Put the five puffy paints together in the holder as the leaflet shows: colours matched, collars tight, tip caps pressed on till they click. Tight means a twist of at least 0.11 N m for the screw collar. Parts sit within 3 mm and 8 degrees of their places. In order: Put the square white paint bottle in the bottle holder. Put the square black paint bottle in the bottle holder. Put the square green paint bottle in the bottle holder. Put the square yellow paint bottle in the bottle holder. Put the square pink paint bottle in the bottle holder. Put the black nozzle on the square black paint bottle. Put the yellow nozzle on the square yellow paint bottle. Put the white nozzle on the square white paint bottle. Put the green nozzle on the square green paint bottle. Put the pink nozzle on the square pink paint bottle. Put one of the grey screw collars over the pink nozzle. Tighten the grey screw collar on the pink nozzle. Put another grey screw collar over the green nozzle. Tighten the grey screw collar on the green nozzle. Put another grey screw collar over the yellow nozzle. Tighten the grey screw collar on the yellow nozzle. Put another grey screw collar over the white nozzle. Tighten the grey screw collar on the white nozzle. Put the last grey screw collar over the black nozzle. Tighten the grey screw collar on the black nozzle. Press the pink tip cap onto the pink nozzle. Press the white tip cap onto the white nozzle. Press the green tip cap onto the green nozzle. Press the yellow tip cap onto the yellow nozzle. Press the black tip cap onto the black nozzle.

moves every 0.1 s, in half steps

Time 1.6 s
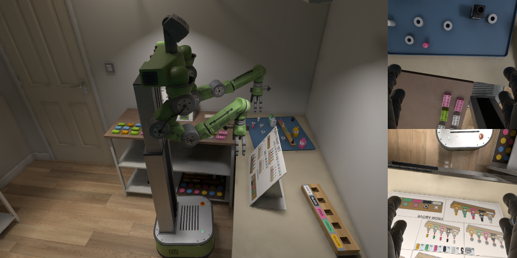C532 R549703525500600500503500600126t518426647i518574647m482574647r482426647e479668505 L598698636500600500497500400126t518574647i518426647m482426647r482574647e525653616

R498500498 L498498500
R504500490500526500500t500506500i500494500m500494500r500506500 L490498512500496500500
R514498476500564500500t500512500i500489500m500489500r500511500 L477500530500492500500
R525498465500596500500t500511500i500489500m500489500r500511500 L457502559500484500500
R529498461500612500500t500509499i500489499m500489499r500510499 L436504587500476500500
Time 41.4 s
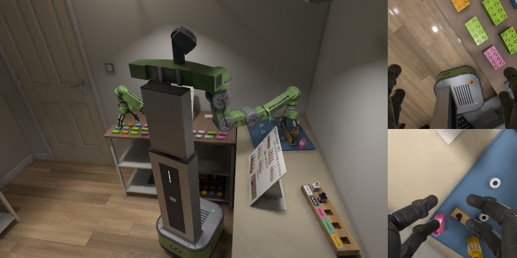C532 R641717584503600495436506577036t518474647i518526647m482526646r482474646e569676560 L361722637500600500574500567126t518574647i518426647m482426647r482574647e424684600

R490554614500476500500
R492584592502486500500
R494602558
R496600530
R498580510
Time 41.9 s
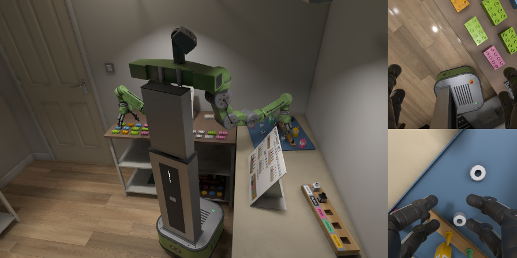C532 R639739602503600495429505571036t518474647i518526647m482526646r482474646e570685569 L361722637500600500574500567126t518574647i518426647m482426647r482574647e424684600

R498552502
R500524498
R498508496502500498500
R500500496
hold
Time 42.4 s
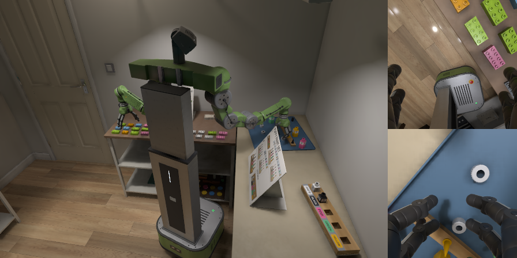C532 R640744602504600496429505571036t518474647i518526647m482526646r482474646e569688569 L361722637500600500574500567126t518574647i518426647m482426647r482574647e424684600

B500500501
B502497509
B506492524
B511487542
B515483557
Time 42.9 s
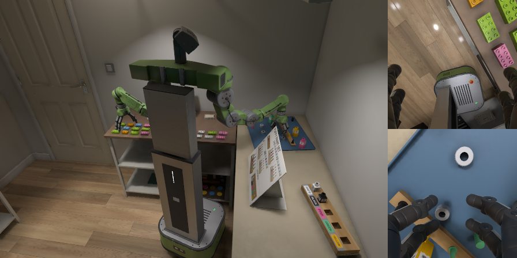C532 R639744617504600496424505565036t518474647i518526647m482526646r482474646e571688576 L358723628500600500568500573126t518574647i518426647m482426647r482574647e425684598

B517480566
B518479570
B517479568
B515482561
B512486549
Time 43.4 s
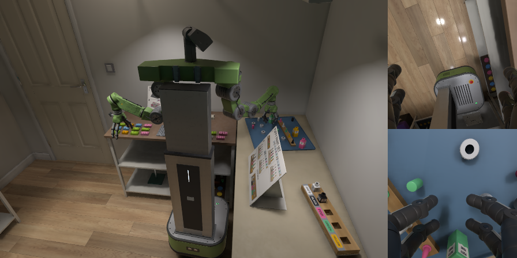C532 R633745658504600497411505546036t518474647i518526647m482526646r482474646e576688602 L357722605500600500550500587126t518574647i518426647m482426647r482574647e428684590

B508491533
B503495515
hold
hold
hold
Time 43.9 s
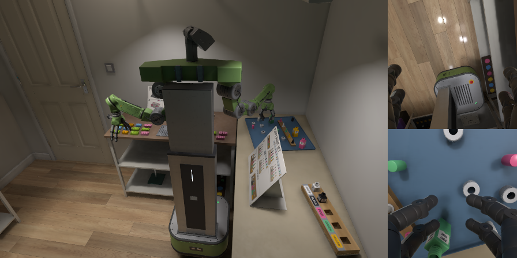C532 R630744664505600498409505542036t518474647i518526647m482526646r482474646e576688609 L357722600500600501546500589126t518574647i518426647m482426647r482574647e429684587

hold
hold
hold
hold
hold
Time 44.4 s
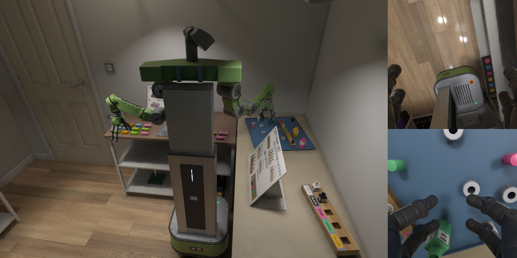C532 R630744664505600497409505542036t518474647i518526647m482526646r482474646e576688609 L357722600500600500546500589126t518574647i518426647m482426647r482574647e429684587

R499478497
R502460501
R517456517502500501500
R535464532506500502500
R554472550509500504500
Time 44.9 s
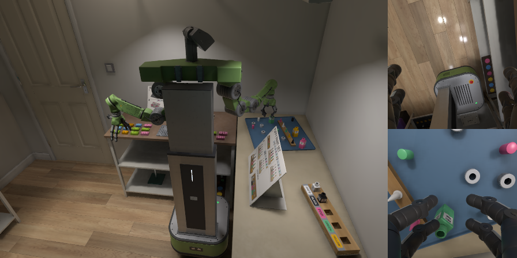C532 R635736669504600500409504542036t518474647i518526647m482526646r482474646e580683612 L357722600500600500546500589126t518574647i518426647m482426647r482574647e429684587

R562482557511500504500
R551496547
R530506528506500500500
R511508511
hold
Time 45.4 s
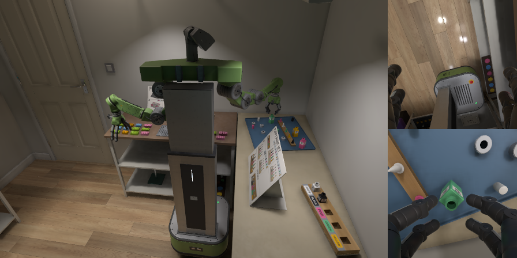C532 R644737678502600504409500542036t518474647i518526647m482526646r482474646e589673619 L357722600500600500546500589126t518574647i518426647m482426647r482574647e429684587

hold
hold
R500498500
hold
R501506498500498500500t500501500i500499500m500499500
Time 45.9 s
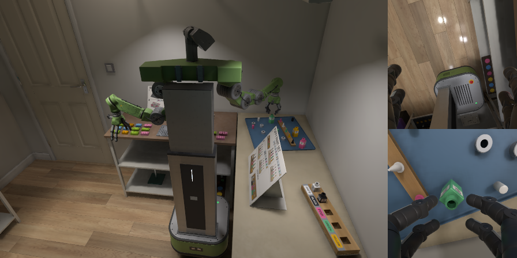C532 R644737678502600505409500542036t518474647i518526647m482526646r482474646e589673619 L357722600500600500546500589126t518574647i518426647m482426647r482574647e429684587

R501520498500494500500t500505498i500492498m500493498r500507498
R501536498t500502500i500498500m500498500r500501500
R499548497t500503499i500495499m500495499r500504499
R499548497t500507499i500491498m500490498r500509498
R499538497t500503501i500497501m500497501r500503501
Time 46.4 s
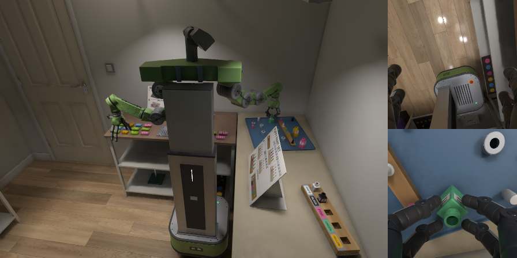C532 R645747678502600504408500540021t518481645i518517645m482517645r482481645e590674620 L357722600500600500546500589126t518574647i518426647m482426647r482574647e429684587

R500522500t500502501i500498501m500498501r500502501
Rt500502501i500499502m500499502r500501502
Rt500504501i500496501m500496501r500503501
Rt500505500i500495500r500504500
R499498497t500505500i500494500m500495500r500505500
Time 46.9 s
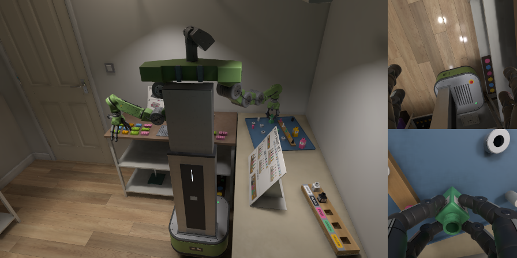C532 R645749678502600505408500540015t518485647i518515647m482514647r482484647e590675620 L357722600500600500546500589126t518574647i518426647m482426647r482574647e429684587

Rt500501500i500499500m500495500r500505500
Rr500505500
Rt500505498i500492497m500494497r500505498
Rt500512495i500483493m500485493r500513494
Rt500514494i500480491m500482491r500516492
hold
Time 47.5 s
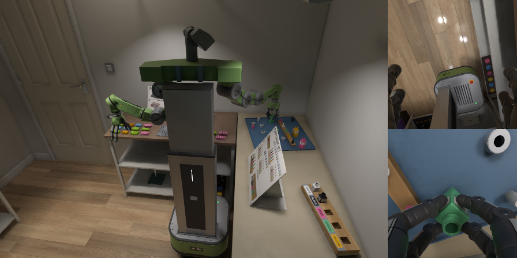C532 R645749678502600505408500540010t519487646i518512647m482511646r482488646e590675620 L357722600500600500546500589126t518574647i518426647m482426647r482574647e429684587

Rm500484493
R499496497
hold
R499498497m500485493
hold
R499494497
R499476497
R501456496
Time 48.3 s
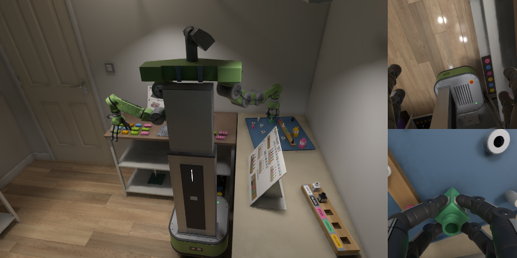C532 R645748678502600505408500540009t519487646i518512646m482510646r482488646e590675620 L357722600500600500546500589126t518574647i518426647m482426647r482574647e429684587

R511442483500502500500
R525438462500508500500t499514494i500480491m500483492r500517492
R549448433500524500500t499515493i500478489m500480490r500519491
R568462410501538503500t499517492i500476488m500478489r500521489
R572476405500542504500
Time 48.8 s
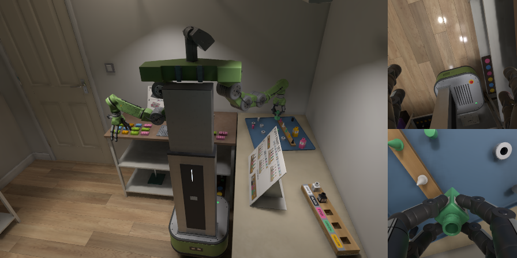C532 R654735666503600505415499553008t519488646i518512646m482510646r482489645e593675613 L357722600500600500546500589126t518574647i518426647m482426647r482574647e429684587

R564482415499538502500
R545488436499524502500
R528490459500512500500
R511494481
R503496493
